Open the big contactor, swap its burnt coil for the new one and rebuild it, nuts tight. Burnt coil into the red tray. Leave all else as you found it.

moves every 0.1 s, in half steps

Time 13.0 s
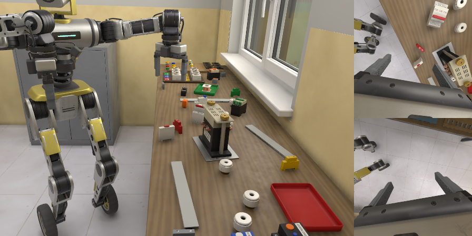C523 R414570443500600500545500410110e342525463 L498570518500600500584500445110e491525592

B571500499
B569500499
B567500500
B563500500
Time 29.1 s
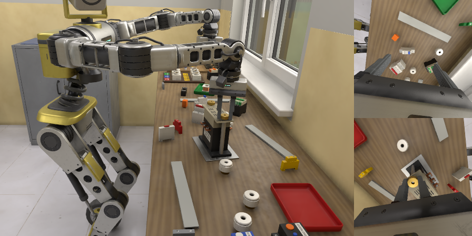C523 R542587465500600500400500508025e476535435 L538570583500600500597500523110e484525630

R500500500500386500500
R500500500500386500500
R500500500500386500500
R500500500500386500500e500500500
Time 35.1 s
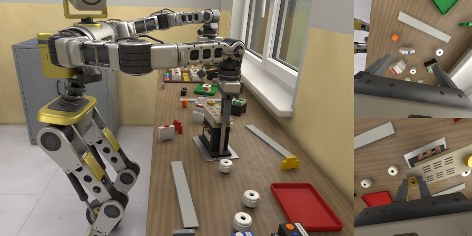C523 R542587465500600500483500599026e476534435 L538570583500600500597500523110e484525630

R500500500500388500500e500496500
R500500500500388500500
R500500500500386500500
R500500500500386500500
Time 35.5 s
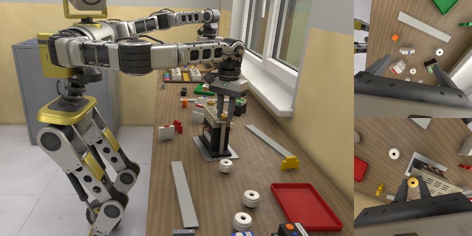C523 R542587465500600500416500555026e476534435 L538570583500600500597500523110e484525630

R500500500500386500500
R500500500500388500500e497496499
R500500500500388500500
R500500500500386500500
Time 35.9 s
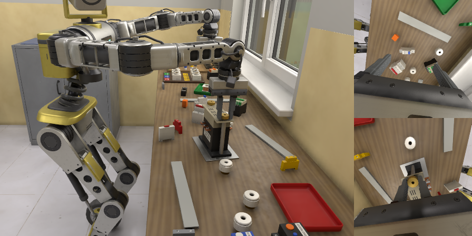C523 R542587465500600500403500476026e476534435 L538570583500600500597500523110e484525630

R500500500500386500500
R500500500500386500500e497498499
R500500500500388500500
R500500500500388500500
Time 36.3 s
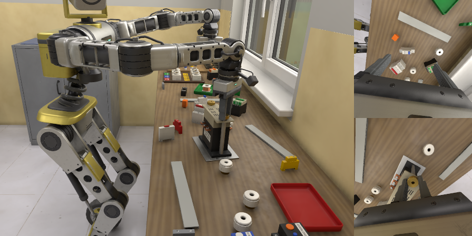C523 R542587465500600500452500412026e476534435 L538570583500600500597500523110e484524630

R500500500500386500500
R500500500500394500510e497496499
R500500500500432500500
R500500500500474500500
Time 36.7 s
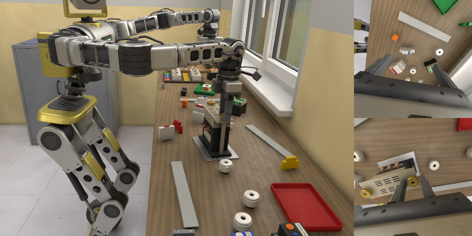C523 R542587465500600500519500402036e476534435 L538570583500600500597500523110e484524630

hold
hold
hold
R500498500500546500500
R500500500500590500500
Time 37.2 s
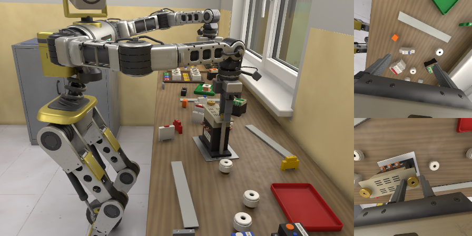C523 R542586465500600500510500400036e476534435 L538570583500600500597500523110e484524630

R500500500500610500500
R500500500500612500500e497496499
R500500500500612500500
R500500500500612500500
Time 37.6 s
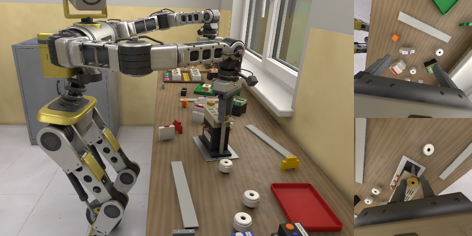C523 R542587465500600500435500424036e476534435 L538570584500600500597500523110e484525630

R500498500500612500500
R500500500500612500500e497494499
R500500500500610500500
R500500500500610500500
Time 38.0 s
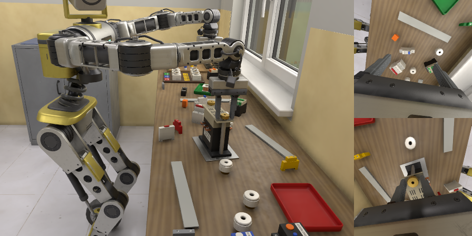C523 R542586465501600500400501495036e476534435 L538570583500600500597500523110e484525630

R500500500500612500500
R500500500500612500500e500498500
R500500500500612500500
R500500500500612500500e503494503
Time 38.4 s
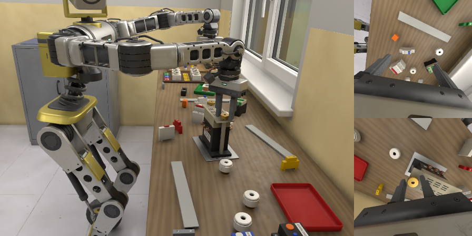C523 R542586465501600500428501570036e476534435 L538570583500600500597500523110e484524630

R500502500500612500500
R500500500502612499500
R500500500502612499500e503496501
R500500500500612500500
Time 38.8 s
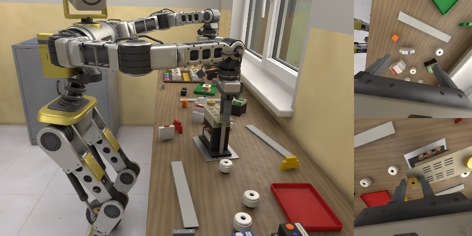C523 R542587465500600500502500600036e476534435 L538570583500600500597500523110e484525630

R500498500500610500500
R500500500500610500500
R499500498500612500500e500498500
R500500500500612500500
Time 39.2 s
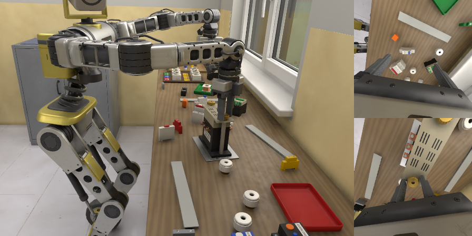C523 R542587465500600499574500568036e476533435 L538570583500600500597500523110e484525630

R500500500500612500500
R500502500500612500500e501494502
R500500500500612500500
R500498500502604499500
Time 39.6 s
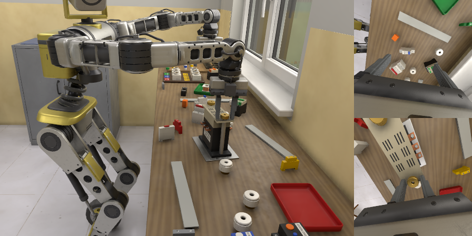C523 R542587465500600499600500492036e476533435 L538570583500600500597500523110e484525630

R500500500502566499500
R500502500500526500500
R500500500
R500498500500498500464
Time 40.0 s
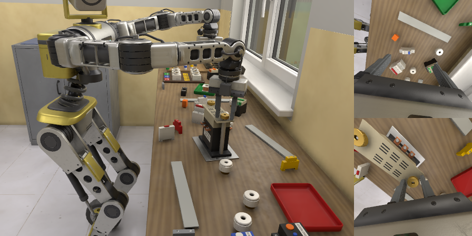C523 R542587465500600500593500463036e476533435 L538570583500600500597500523110e484525630

R500500500500498500500
R500500500
hold
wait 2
R500500500500456500500
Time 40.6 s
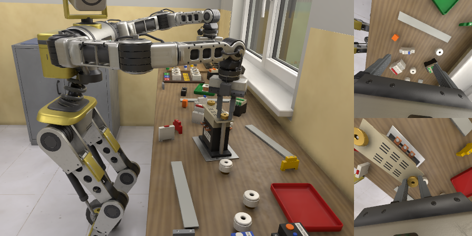C523 R542587465500600500593500464026e476533435 L538570583500600500597500523110e484525630

R500500500500410500500e500498500
R500500500500390500500
R500500500500388500500
R500500500500388500500
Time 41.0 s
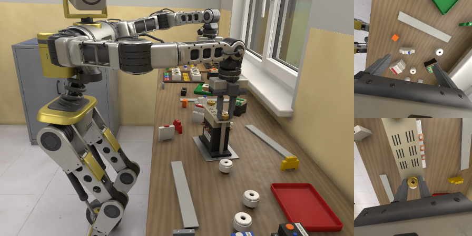C523 R542586465500600500594500534026e476533435 L538570583500600500597500523110e484525630

R500500500500388500500e497498499
R500500500500388500500
R500500500500388500500
R500500500500388500500
